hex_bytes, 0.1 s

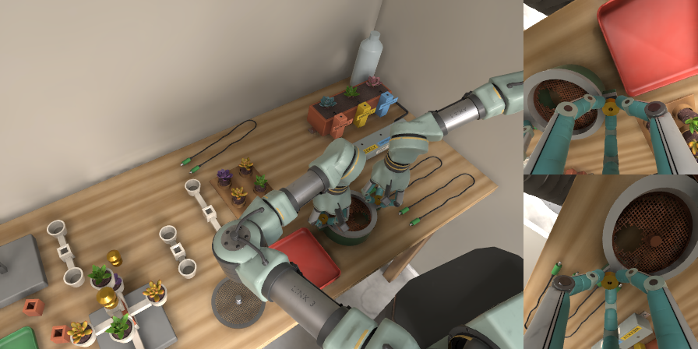R 343 842 558, 0 100 0, -63 0 77, 20, tips 0 -19 147, 15 8 146, -15 9 146. L 189 841 492, 0 100 0, -77 0 -64, 19, tips 0 17 147, 14 -9 146, -17 -9 146. Base. Camera 918, 3 80 60, 100 -3 0

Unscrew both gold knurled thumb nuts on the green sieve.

8017F87FA800800800F7E800800800800800800800800800800800800800800800F8C800800800800800800800800800800800800
